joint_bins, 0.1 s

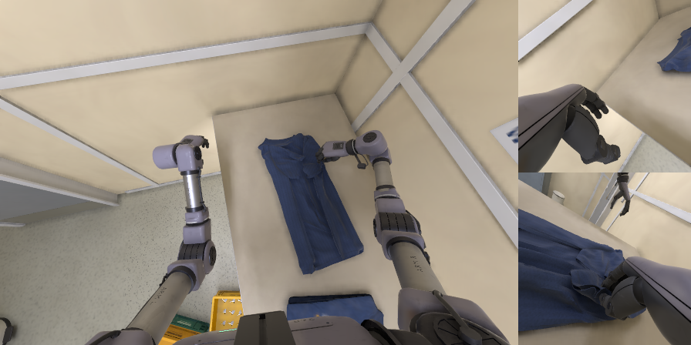R joints 26 30 50 -112 83 84, 526 -346 60, 2 7 -100, 33 94 7, 0, tips 16 51 119, 22 62 126, 5 60 125, -11 53 122, -30 55 110. L joints 21 -7 95 4 -77 -15, 591 197 133, 5 -2 -100, -96 27 -5, 58, tips 15 -10 124, 24 -83 125, 5 -83 125, -14 -83 122, -36 -84 110. Torso joints 595. Base. Camera 215 -6 802, 36 -4 -93, -11 -99 0

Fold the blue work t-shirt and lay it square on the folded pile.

127 128 134 127 130 133 0 128 128 128 128 128 128 128 128 128 128 128 128 128 128 128 128 128 128 128 128 128 154 128 128 128 128 128 128 128 128 128 128 128 128 128 128 128 128 128 128 128
